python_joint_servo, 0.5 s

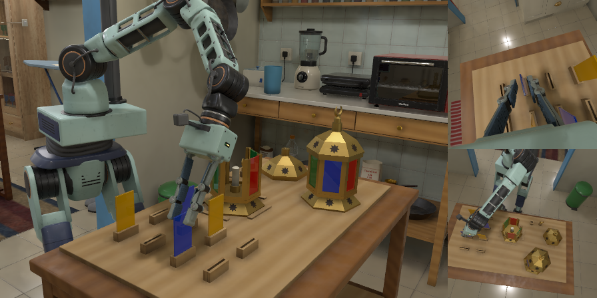R joints -38 60 -48 84 14 45 75, 636 -47 119, 14 -49 -86, -96 -27 0, 28. Torso joints 388. Camera 1311 -483 480, -75 60 -28, 62 79 2
arm.servo_j([-0.672, 1.047, -0.843, 1.463, 0.248, 0.779, 1.301])
arm.gripper.move(0.028)
torso.move(0.388)

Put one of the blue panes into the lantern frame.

arm.gripper.move(0.000)
